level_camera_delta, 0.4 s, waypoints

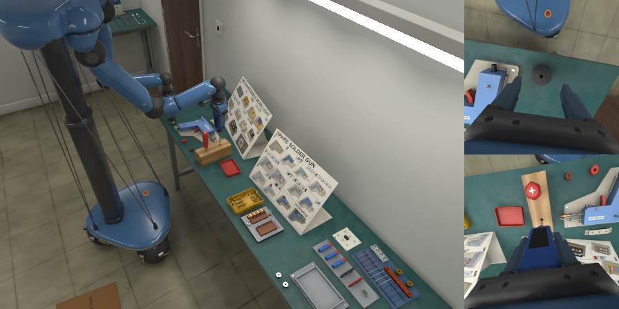R -56 1060 1392, 1 100 0, -55 1 83, 46. L -362 1207 1684, 0 100 0, -49 0 87, 74. Base. Camera 1289, 1 68 73, 100 -1 0

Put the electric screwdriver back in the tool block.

R499508500500500500490 L500500500 B500500500
